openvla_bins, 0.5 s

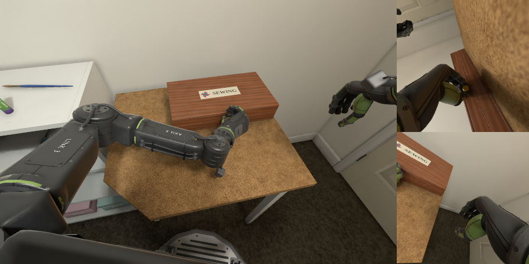R 380 -43 465, 0 61 79, 6 -79 61, 30, tips 15 24 125, 21 69 125, 4 69 125, -12 70 122, -28 71 109. L 108 -51 615, -19 -49 85, -98 17 -12, 4, tips 14 -35 124, 21 -60 127, 4 -47 122, -13 -48 122, -27 -50 109. Base. Head 9 52. Camera 515, 0 -62 -78

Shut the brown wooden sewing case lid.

128 128 128 128 128 128 80 128 128 128 128 128 128 128 128 128 128 128 128 128 128 128 128 129 128 130 127 128 0 129 126 127 128 129 127 128 128 128 128 128 128 128 128 128 128 128 128 128 128
